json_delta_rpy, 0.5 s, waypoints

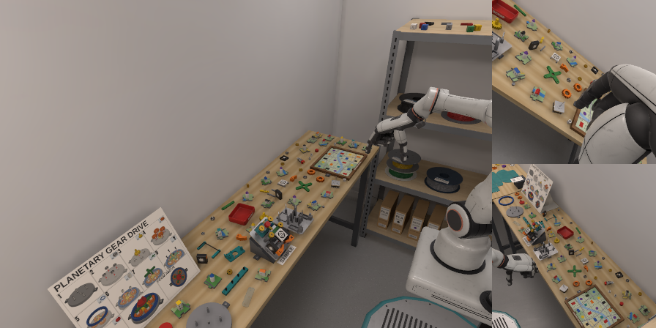R 397 -235 271, 0 0 -100, 100 -4 0, 88, tips 22 -10 176, 22 138 178, 9 62 105, -14 57 94, -30 55 85. Base. Camera 195 1027 1004, 51 -67 -54, -82 -56 -8

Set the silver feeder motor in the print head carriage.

{"arm": {"position": {"x": 43.3, "y": -16.3, "z": -40.7}, "rotation": {"roll": -2.7, "pitch": 0.0, "yaw": -16.9}, "grip": 0.40, "thumb": {"thumb_x": 0.1, "thumb_y": 25.4, "thumb_z": 0.1}, "index": {"index_x": 0.0, "index_y": -22.4, "index_z": -0.1}, "middle": {"middle_x": 0.0, "middle_y": 0.0, "middle_z": -0.2}, "ring": {"ring_x": -0.1, "ring_y": 0.1, "ring_z": -0.1}, "little": {"little_x": 1.0, "little_y": -0.4, "little_z": 0.2}}}
